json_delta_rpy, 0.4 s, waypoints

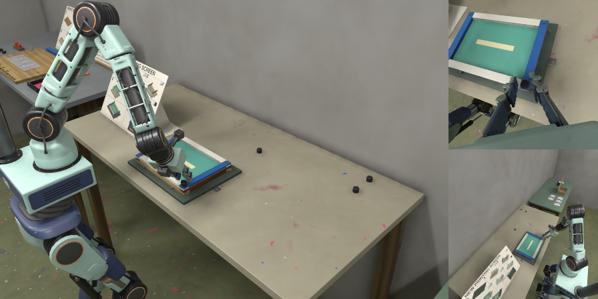R 332 -254 83, 51 29 -81, 50 -87 1, 29. Base. Camera -310 -1213 879, 56 65 -52, 74 -67 -4

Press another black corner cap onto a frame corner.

{"arm": {"position": {"x": 60.6, "y": -8.9, "z": 34.5}, "rotation": {"roll": 0.6, "pitch": -0.6, "yaw": -7.2}, "grip": 0.34}, "base": {"forward": -0.4, "left": 0.4, "turn_left": 0.0}}
